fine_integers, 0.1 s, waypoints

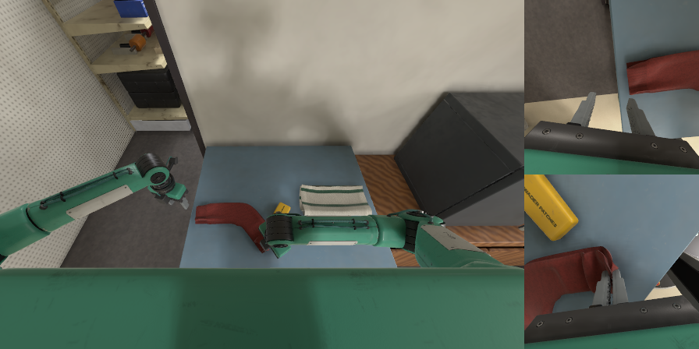R 329 -31 858, 12 7 -99, -82 -56 -14, 5. L 456 312 924, -1 0 -100, -29 -96 1, 51. Base. Head 0 54. Camera 127 1 1570, 58 0 -81, 0 -100 0
32870,-3055,85834,-26726,14075,-1025,484,45626,31194,92379,31041,-4549,-161,5067,0,0,0,-4,9475

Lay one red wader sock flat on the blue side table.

33915,-2396,86854,-27312,14392,-439,526,45612,31215,92381,31045,-4515,-165,5067,0,-41,-2,2,9473
